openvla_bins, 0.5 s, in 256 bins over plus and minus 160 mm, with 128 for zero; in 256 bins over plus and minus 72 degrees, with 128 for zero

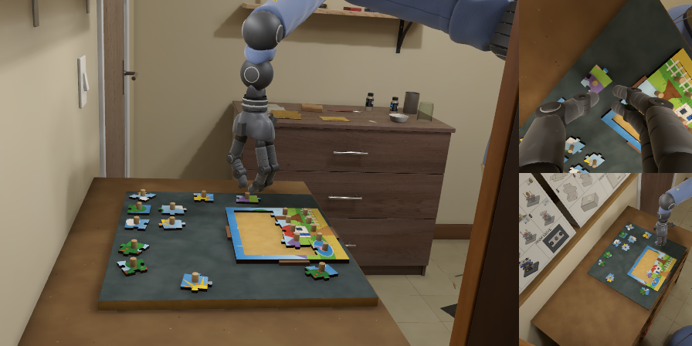R -23 22 1358, -7 95 29, 75 24 -61, 22, tips 0 -23 177, 15 22 178, -15 22 178. Base. Camera 510, 7 -95 -30

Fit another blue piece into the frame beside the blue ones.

121 129 142 128 128 128 37 128 128 128 128 128 128 128 128 128 128 128 128
